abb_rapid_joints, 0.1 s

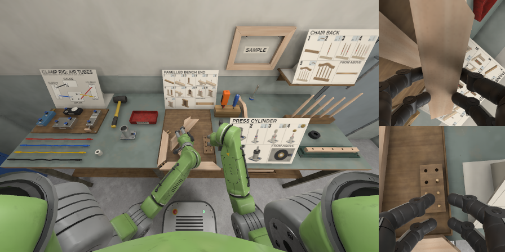R joints -12 -36 58 101 130 125 -121, 446 -147 157, 40 -2 -92, -6 -100 0, 15, tips 19 -16 147, 18 15 146, -18 15 146, -18 -15 146. L joints -41 -17 22 97 109 75 69, 532 35 116, 87 16 -46, 29 59 75, 37, tips 19 26 145, 18 -27 146, -18 -22 145, -18 22 145. Torso joints 762. Base. Head 0 54. Camera 103 -1 779, 59 0 -81, 0 -100 0
T_ROB_R: MoveAbsJ [-12.0,-36.5,58.4,101.2,130.2,124.6,-120.7], vmax, fine, tool0;
T_ROB_R: g_MoveTo 14.5;
T_ROB_R: Set_thumb [18.5,-15.7,146.5];
T_ROB_R: Set_index [18.4,14.9,145.9];
T_ROB_R: Set_middle [-18.4,15.0,146.4];
T_ROB_R: Set_ring [-18.4,-15.0,146.0];
T_ROB_L: MoveAbsJ [-40.7,-16.7,21.7,97.3,108.9,74.6,69.3], vmax, fine, tool0;
T_ROB_L: g_MoveTo 36.8;
T_ROB_L: Set_thumb [18.5,25.8,145.4];
T_ROB_L: Set_index [18.4,-27.0,145.9];
T_ROB_L: Set_middle [-18.4,-22.4,145.2];
T_ROB_L: Set_ring [-18.4,21.5,145.2];
Set_torso [762.0];
Set_base [0.0,0.0,0.0];
Set_head [0.1,54.1];

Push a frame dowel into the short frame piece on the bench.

T_ROB_R: MoveAbsJ [-17.7,-25.1,54.2,91.1,127.0,122.4,-108.5], vmax, fine, tool0;
T_ROB_R: g_MoveTo 15.9;
T_ROB_R: Set_thumb [18.5,-16.4,146.9];
T_ROB_R: Set_index [18.4,16.0,146.2];
T_ROB_R: Set_middle [-18.4,16.0,146.1];
T_ROB_R: Set_ring [-18.4,-16.1,146.3];
T_ROB_L: MoveAbsJ [-42.7,-17.4,16.3,94.0,92.9,66.2,77.3], vmax, fine, tool0;
T_ROB_L: g_MoveTo 22.1;
T_ROB_L: Set_thumb [18.5,-8.9,128.5];
T_ROB_L: Set_index [18.4,22.0,117.0];
T_ROB_L: Set_middle [-18.4,19.9,120.1];
T_ROB_L: Set_ring [-18.4,-19.5,121.1];
Set_base [-0.1,0.0,0.0];
